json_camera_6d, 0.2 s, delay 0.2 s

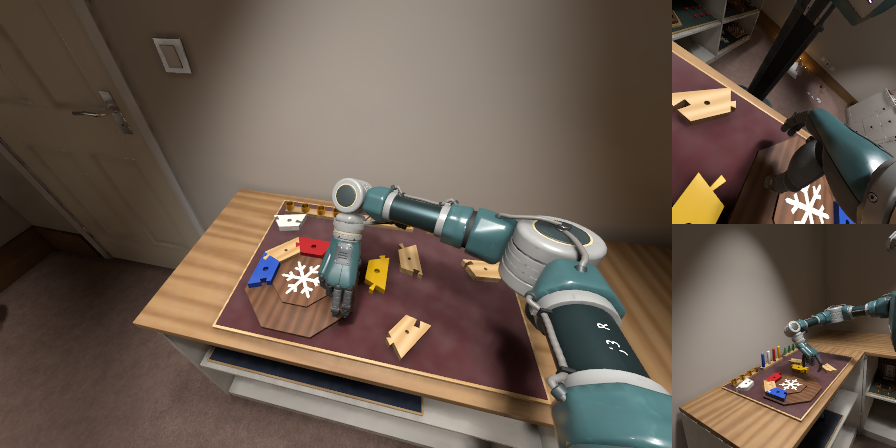R 23 157 589, 0 71 70, -26 68 -69, 74, tips 15 2 124, 23 91 125, 7 91 125, -10 40 66, -22 39 60. Base. Camera 607, 0 -72 -70
{"arm": {"position": [0.023, 0.157, 0.589], "rotation": [0.965, 0.185, -0.188, -0.264, 0.676, -0.688], "gripper": 0.074, "thumb": [0.015, 0.002, 0.124], "index": [0.023, 0.091, 0.125], "middle": [0.007, 0.091, 0.125], "ring": [-0.010, 0.040, 0.066], "little": [-0.022, 0.039, 0.060]}, "base": [0.000, 0.000, 0.000]}

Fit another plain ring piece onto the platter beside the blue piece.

{"arm": {"position": [0.104, 0.183, 0.562], "rotation": [0.951, -0.219, 0.220, 0.310, 0.668, -0.676], "gripper": 0.075, "thumb": [0.015, 0.002, 0.124], "index": [0.023, 0.092, 0.125], "middle": [0.007, 0.092, 0.125], "ring": [-0.010, 0.040, 0.066], "little": [-0.022, 0.039, 0.060]}, "base": [0.000, 0.000, 0.000]}
